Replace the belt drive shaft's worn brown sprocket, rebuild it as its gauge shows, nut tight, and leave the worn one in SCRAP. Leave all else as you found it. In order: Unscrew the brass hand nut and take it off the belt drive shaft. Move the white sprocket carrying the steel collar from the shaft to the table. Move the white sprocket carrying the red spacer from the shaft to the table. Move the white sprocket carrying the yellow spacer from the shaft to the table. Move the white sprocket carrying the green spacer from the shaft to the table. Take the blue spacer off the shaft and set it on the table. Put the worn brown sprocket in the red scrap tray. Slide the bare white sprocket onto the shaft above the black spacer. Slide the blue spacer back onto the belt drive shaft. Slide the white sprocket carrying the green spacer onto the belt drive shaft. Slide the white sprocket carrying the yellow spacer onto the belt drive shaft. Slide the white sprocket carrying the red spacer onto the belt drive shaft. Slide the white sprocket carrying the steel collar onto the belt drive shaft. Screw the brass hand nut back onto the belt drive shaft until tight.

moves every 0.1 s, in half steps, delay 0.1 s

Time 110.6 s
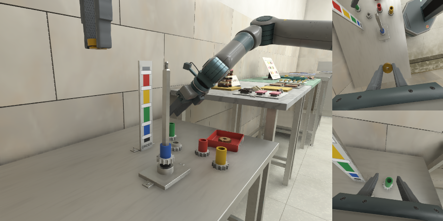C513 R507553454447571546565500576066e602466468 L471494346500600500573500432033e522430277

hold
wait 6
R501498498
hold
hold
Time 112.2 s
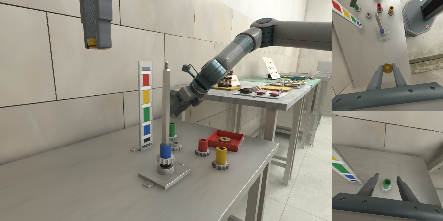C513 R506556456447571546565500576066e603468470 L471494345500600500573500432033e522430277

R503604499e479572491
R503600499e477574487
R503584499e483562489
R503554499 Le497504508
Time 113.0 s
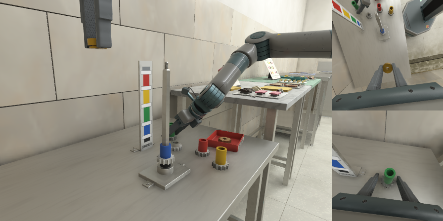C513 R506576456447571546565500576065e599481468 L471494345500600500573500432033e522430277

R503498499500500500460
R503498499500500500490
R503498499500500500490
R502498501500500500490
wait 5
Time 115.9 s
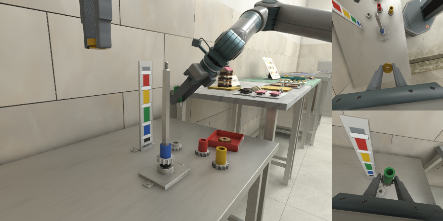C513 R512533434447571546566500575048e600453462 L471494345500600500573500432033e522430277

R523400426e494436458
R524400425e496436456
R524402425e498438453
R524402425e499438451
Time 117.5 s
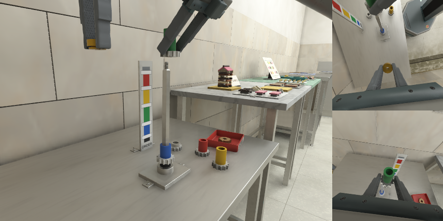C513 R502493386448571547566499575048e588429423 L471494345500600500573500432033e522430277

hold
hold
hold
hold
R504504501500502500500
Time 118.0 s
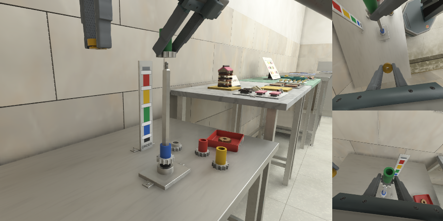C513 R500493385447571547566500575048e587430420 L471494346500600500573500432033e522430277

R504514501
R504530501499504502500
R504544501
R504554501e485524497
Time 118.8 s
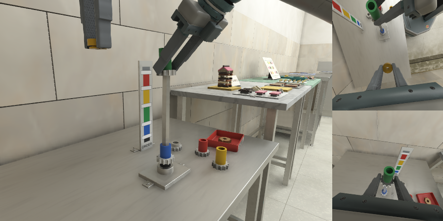C513 R501506384448571547567500574048e584435420 L471494345500600500573500432033e522430277

R502636501
R502648501
R502652501e462592492
R502646501e465594488
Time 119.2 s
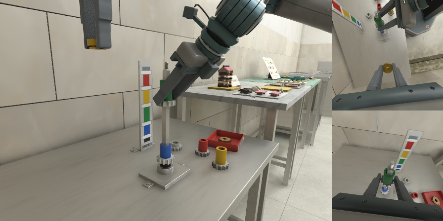C513 R501527384448571547567500574048e578446420 L471494345500600500573500432033e522430277

R503638502e470588487
R503614502
R503586502
R502550501
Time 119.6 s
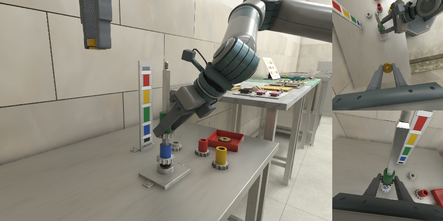C513 R501548385448571547567500574048e573459418 L471494345500600500573500432033e522430277

hold
hold
hold
hold
R502500501500500500519
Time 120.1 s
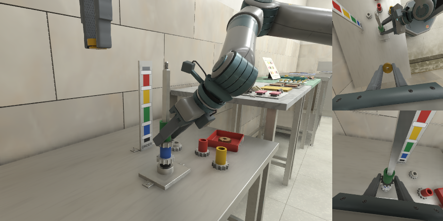C513 R501553385448571547567500574048e572463418 L471494345500600500573500432033e522430277

hold
hold
hold
R514494490
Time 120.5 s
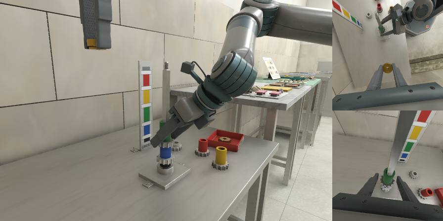C513 R500553385448571547567500574067e572464418 L471494345500600500573500432033e522430277

R531490475
R557486458
R583482445
R605484455e501478481
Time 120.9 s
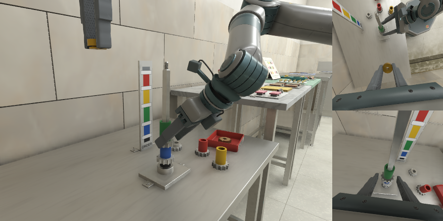C513 R505552381448571547567500574067e572463417 L471494345500600500573500432033e522430277

R618488482
R620496525500498500500
R619502563
R617510588500498500500e529486582
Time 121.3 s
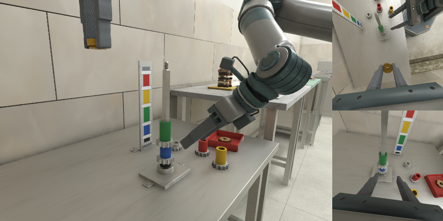C513 R524551379447571547566501575067e574458419 L471494345500600500573500432033e522430277

R613516597e532492586
R601522589e528500577
R584526573501500498500
R558522550
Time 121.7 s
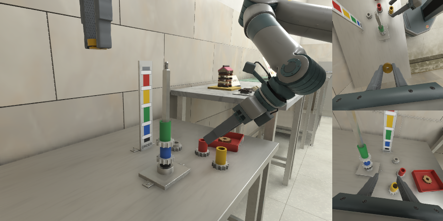C513 R539553392446570546565501576067e578457429 L471494346500600500573500432033e522430277

R533516529
hold
R508502506
hold
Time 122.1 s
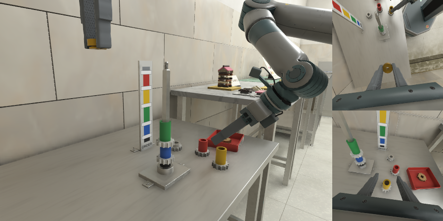C513 R544556396446571546565500576067e579459434 L471494345500600500573500432033e522430277

hold
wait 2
R503522499
R504548501
R504580501e481568489
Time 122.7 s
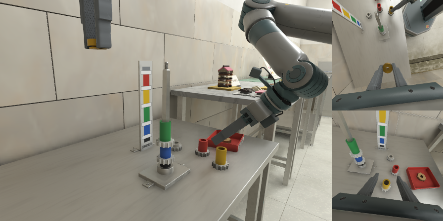C513 R544556397447571546566500575067e579459434 L471494345500600500573500432033e522430277

R503598499e481594497
R503596499e488608511
R504580501e494598516
R503550502
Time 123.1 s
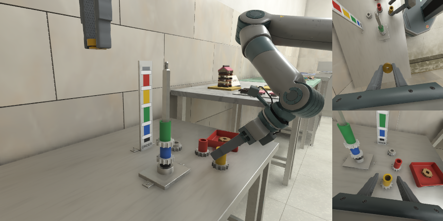C513 R544571396447571547566500575067e576476434 L471494345500600500573500432033e522430277

R504526501
hold
R503502499500500500460
R502500501500500500460
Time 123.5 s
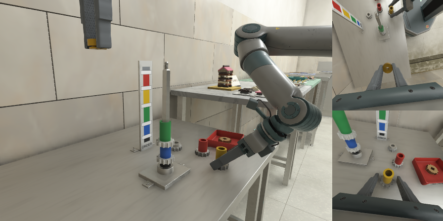C513 R545576397447571547566500575067e576480434 L471494345500600500573500432033e522430277

R502498501500500500460
R502498501500500500490
R502498501500500500490
R502498501500500500490
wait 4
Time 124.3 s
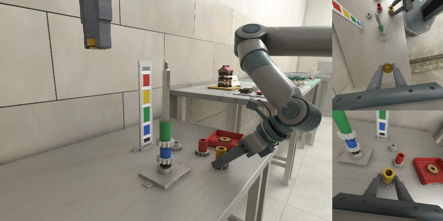C513 R544576397447571546566500576048e576480435 L471494345500600500573500432033e522430277

R503474499
R503446499
R498414499e512430515
R494392498e517416514
R488380497e521402512
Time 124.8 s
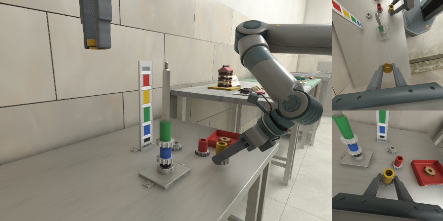C513 R544570397447571546566500575048e577476436 L471494345500600500573500432033e522430277

R484374494e525400509
R478374493e528402509
R474374492e531406508
R472374491e532412507
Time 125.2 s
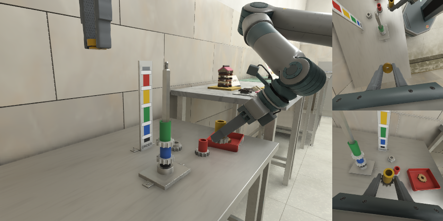C513 R542552396447571546566500576048e580460437 L471494345500600500573500432033e522430277

R469374492e534416506
R469374492e535420504
R469376492e535424502
R472376491e536426500
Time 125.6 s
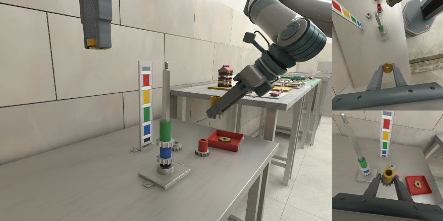C513 R537533395447571546566500575048e585447438 L471494345500600500573500432033e522430277

R471374493499502502500e536430497
R471374493e535436494
R469374492e533440493
R460380488e526448486
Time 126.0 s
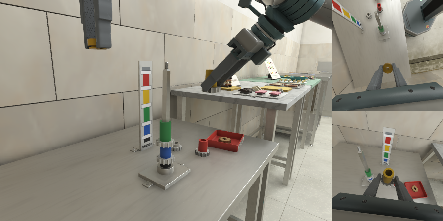C513 R532514393447571547566500575048e591435437 L471494345500600500573500432033e522430277

R448388484
R430410479
R410434473
R395464471
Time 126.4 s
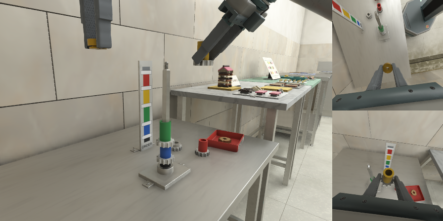C513 R523495391448571547566500575048e593427432 L471494345500600500573500432033e522430277

R389484469
R401498472
R419504477
R447502486
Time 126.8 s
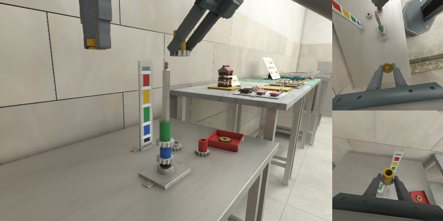C513 R508492386448571547567500575048e588430425 L471494345500600500573500432033e522430277

hold
hold
hold
hold
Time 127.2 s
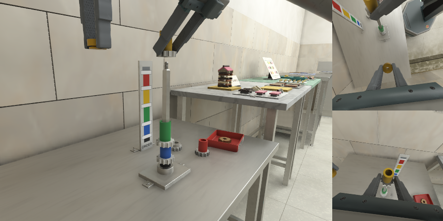C513 R501493385447571547566500575048e586432422 L471494345500600500573500432033e522430277

hold
R506506499
R506516499500502500500
R506532499
R506544499
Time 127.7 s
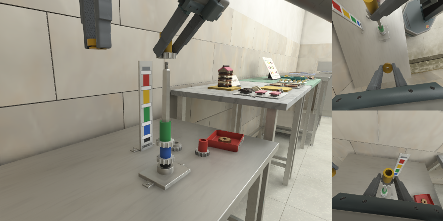C513 R501494385447571547566500575048e585433422 L471494345500600500573500432033e522430277

R504554501
R504562501
R504574501e479538498
R503588499e478544497
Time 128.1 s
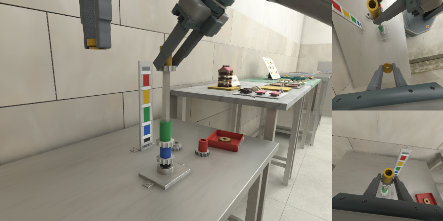C513 R501503384447571547567500574048e583437422 L471494345500600500573500432033e522430277

R503606499
R502620501
R503622502
R504614501
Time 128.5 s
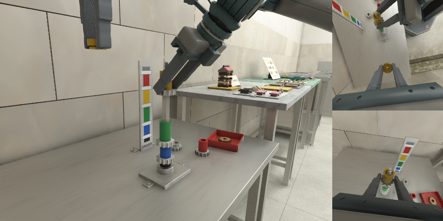C513 R501520384447571547567500574048e580444422 L471494345500600500573500432033e522430277

R504594501
R504570501
R504542501
hold
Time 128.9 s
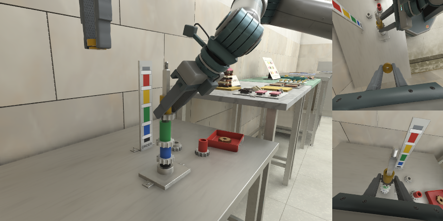C513 R501534384447571547567500574048e576454421 L471494345500600500573500432033e522430277

hold
hold
R502500501500500500519
hold
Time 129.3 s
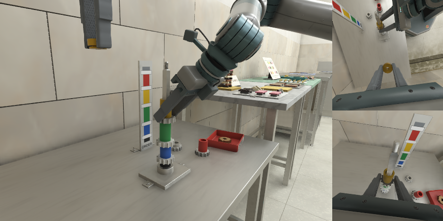C513 R501536384447571547567500574049e575456421 L471494345500600500573500432033e522430277

hold
hold
R507496497
R520494484
R539490471
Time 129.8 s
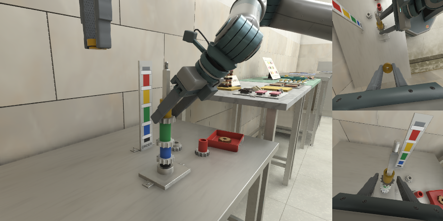C513 R501536384447571547567500574067e575456421 L471494345500600500573500432033e522430277

R563486453e498482474
R579486447e499480473
R585496466e502482487
R583510498
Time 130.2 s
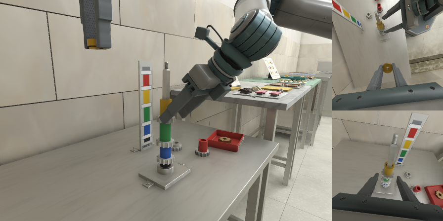C513 R508535379447571547567500574067e575453418 L471494345500600500573500432033e522430277

R571528545
R561544582
R553556608500498500500
R550560620e533526602
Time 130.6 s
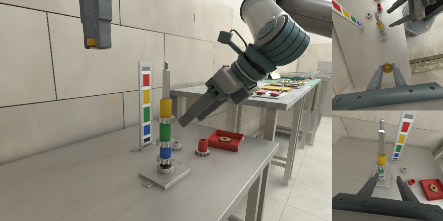C513 R520538381447570547567500575067e577453423 L471494345500600500573500432033e522430277

R549560621e538528602
R549560621e542530600
R548560619e546532600
R546560615e548532594
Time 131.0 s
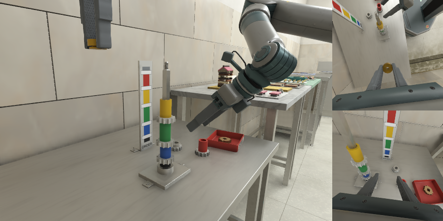C513 R527547400446570547566500575067e582457439 L471494345500600500573500432033e522430277

R538552598501500498500
R530542573
R521526545
R512512525500500500500
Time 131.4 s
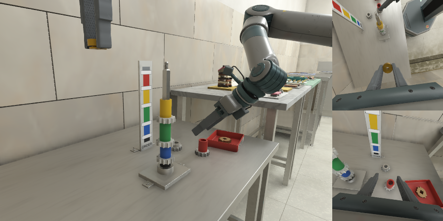C513 R533556416447571546566500575067e589461452 L471494346500600500573500432033e522430277

hold
hold
hold
hold
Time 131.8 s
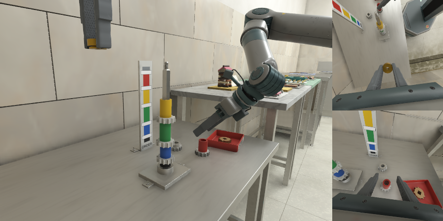C513 R534558419447571547566500575067e591462455 L471494345500600500573500432033e522430277

hold
R503520499
R504542498
R504572498e482558495
R503588499e479570491
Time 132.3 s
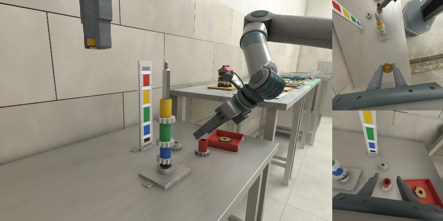C513 R534561419447571546566500575067e590465454 L471494345500600500573500432033e522430277

R502586501e483568493
R503572499e487562494
R503544499e492538494
Re497522498
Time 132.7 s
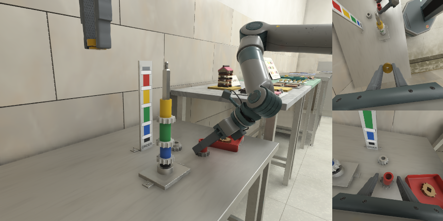C513 R534574419447571547566500575067e587475453 L471494345500600500573500432033e522430277

hold
R502502501500500500460
R502500501500500500460
R502498501500500500460
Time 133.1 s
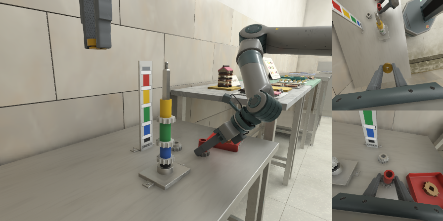C513 R534576419447571547566500575048e587477453 L471494345500600500573500432033e522430277

R502498501500500500490
R502498501500500500490
R502498501500500500490
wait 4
R503474499
R503446499e508458506
R499412497e512432503
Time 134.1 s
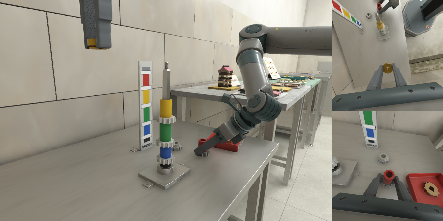C513 R534576419447571547566500575048e587477453 L471494345500600500573500432033e522430277

R497392493e517414504
R493378486e519408501
R489374481e519408493
R485374476e517408485
